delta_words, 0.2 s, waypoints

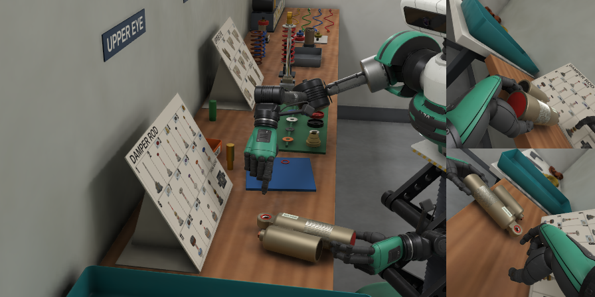R 108 683 1353, -1 100 0, -21 0 -98, 34, tips 15 14 124, 15 84 126, 7 43 74, -10 41 66, -21 39 59. L 264 742 1171, -89 4 45, 45 1 89, 48, tips 15 -12 125, 24 -76 125, 6 -74 125, -10 -43 56, -22 -42 51. Base. Camera 767, 0 40 92, 100 0 0

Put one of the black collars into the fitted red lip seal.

R right 5 down 1 away 56 ccw 1 tipright 1 close 13t500509500i500489500m500499499r500500499l500500500 L right 1 down 2 tipaway 0 close 15t504456487i497523494m500518495r500500500l501501501 B500500500
